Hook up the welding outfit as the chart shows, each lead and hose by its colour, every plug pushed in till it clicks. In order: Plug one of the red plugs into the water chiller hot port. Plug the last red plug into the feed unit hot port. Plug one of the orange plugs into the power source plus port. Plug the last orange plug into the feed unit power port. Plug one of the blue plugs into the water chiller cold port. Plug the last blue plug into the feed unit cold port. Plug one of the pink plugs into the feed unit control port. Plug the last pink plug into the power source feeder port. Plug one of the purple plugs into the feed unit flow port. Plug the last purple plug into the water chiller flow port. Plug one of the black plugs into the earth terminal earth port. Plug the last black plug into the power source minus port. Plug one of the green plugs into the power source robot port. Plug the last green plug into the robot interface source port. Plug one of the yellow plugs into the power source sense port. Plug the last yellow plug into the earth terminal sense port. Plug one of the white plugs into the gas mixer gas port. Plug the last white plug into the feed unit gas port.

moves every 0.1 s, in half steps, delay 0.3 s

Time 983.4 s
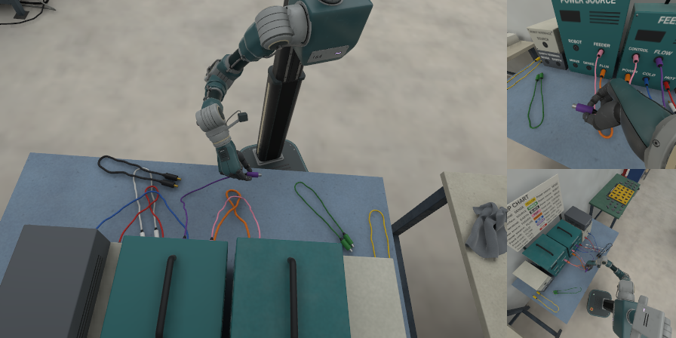C560 R513740379559581496494500400004t517534625i516561626m507545562r490543556l478542551e488736480

R448468475500538500500t502515495i502486495
R448468475500538502500
R448468477500538502500e502506470
R448468477500538500500
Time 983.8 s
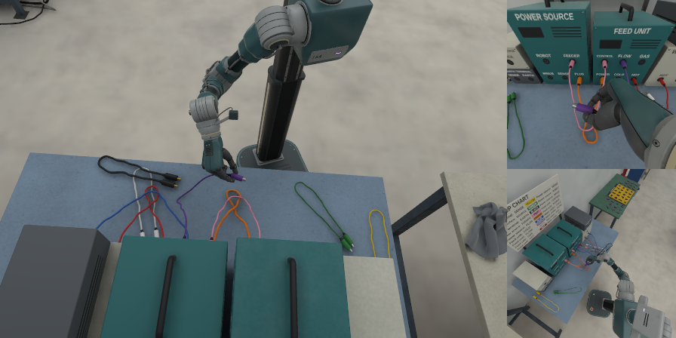C560 R499731372555580478463500407004t517534624i515561625m507545562r490543556l478542551e487736476

R448470475500536500500
R446474475500536502500
R442478475500538502500
R432488477500538500500t501516495i502485495
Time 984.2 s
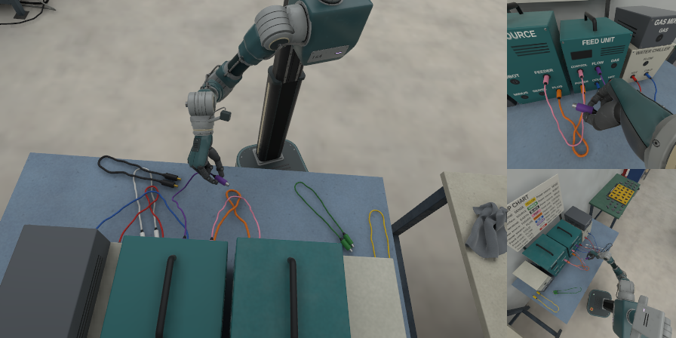C560 R487725366547581464439501420004t517534624i515561625m507545562r490543556l478542551e487737469

R420500477500536500500t502519493i503482493
R410510477500536502500t502518494i503484494
R406516477500536502500t502520493i503482494
R406520477500536500500t502523491i503479492
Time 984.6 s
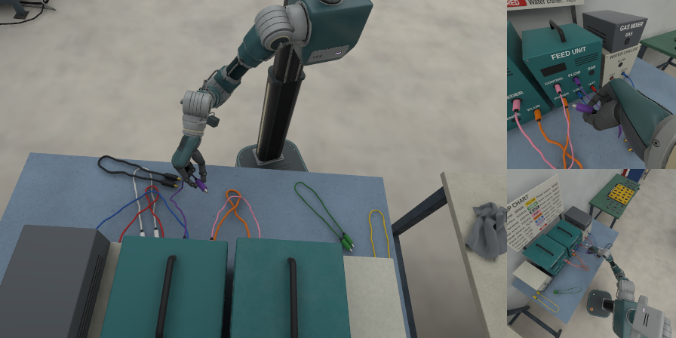C560 R474722361538581454422501437004t517534624i515561625m507545562r490543556l478542551e486736463

R404520477500536500500t502525489i504476490
R404520475500536502500t503528488i505473488e488490468
R402520475500534502500t503530486i505470486
R404524477500534502500t504529487i502470485
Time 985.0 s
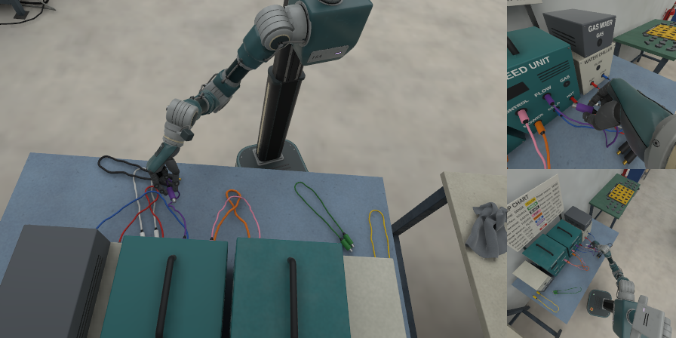C560 R454726356525581447409501459004t517534624i515561625m507545562r490543556l478542551e485736457

R406528477500532502500
R408534477500526502500
R410540477500522502500e482480464
R414544477500520502500e480478464
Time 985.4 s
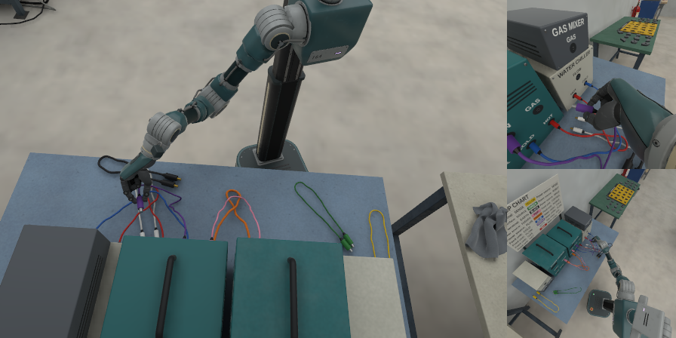C560 R430732349509581442401501485003t517535624i516561625m506545562r490543556l478542551e483733447

R420544477500516502500e482474462
R436536473498512500500e485474458
R456526465498508502500
R479514460500506502500
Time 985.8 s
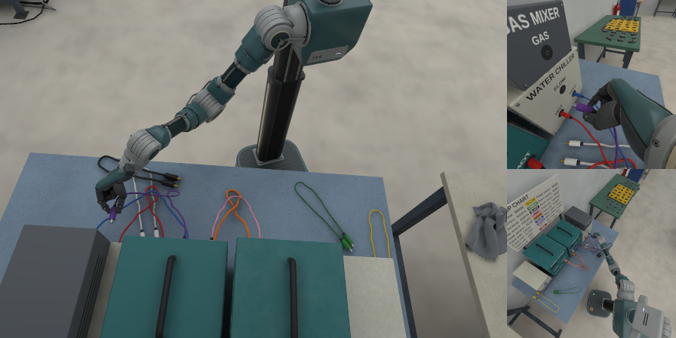C560 R413740345501581442400500498003t517534624i516561625m507545562r490543556l478542551e480730441

R493506458
R500502462
R502502470t502523491i503478491
R500500484t501515495i502486495
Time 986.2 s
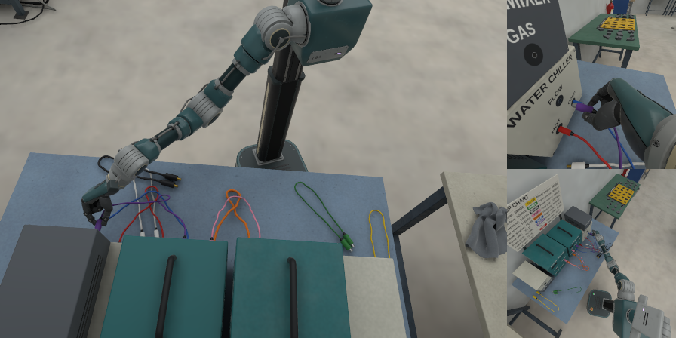C560 R404745335498581442400500504003t517534624i516561625m507545562r490543556l478542551e478724430

R500498496t501514495i502487496
hold
hold
hold
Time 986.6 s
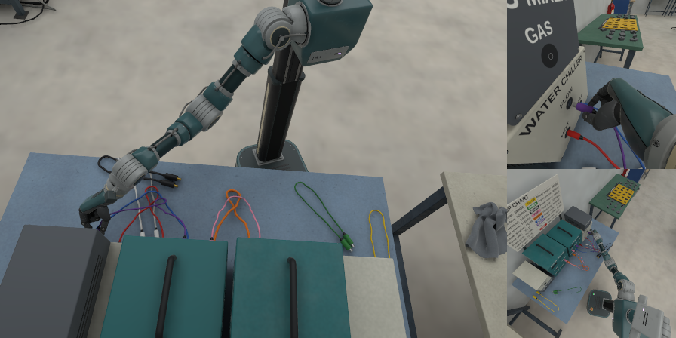C560 R404746331498581442400500504004t518534624i515561625m507545562r490543556l478542551e478722426

hold
R502498502500496500500
R500498502500492500500
R498498502502490500500
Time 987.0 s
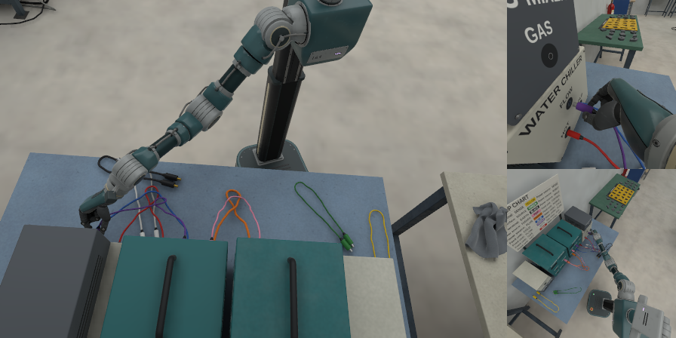C560 R404746331498581442400500504004t518534624i515562626m507545562r490543556l478542551e478722426

R498498500502490500500
R500498496
R500498496t499514496i502485495
hold
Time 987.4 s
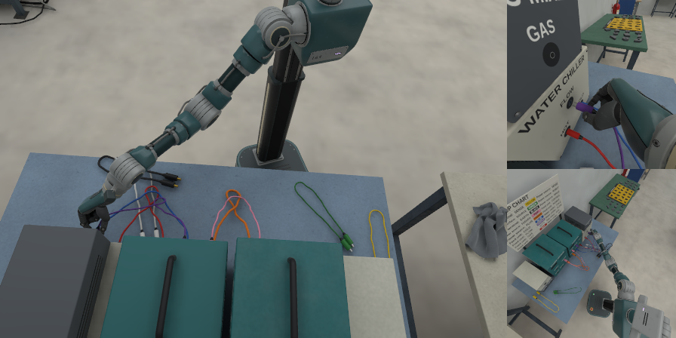C560 R404746330502582443400500497004t518534624i515562626m507545562r490543556l478542551e476720427

hold
hold
R502498502500498500500
R502498502
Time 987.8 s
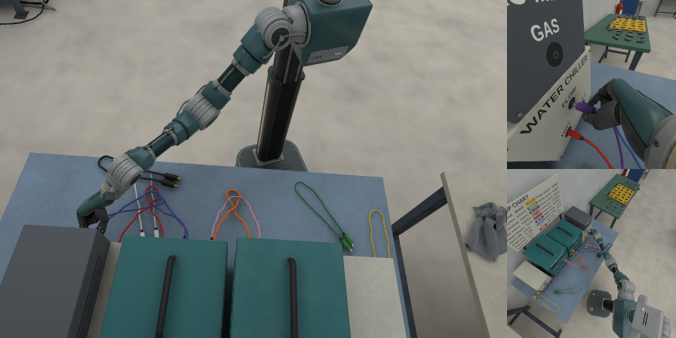C560 R404747329502582443400500497004t517534625i515561625m507545562r490543556l478542551e476720426

hold
R502496500
R502494498
R500494496
R500496496
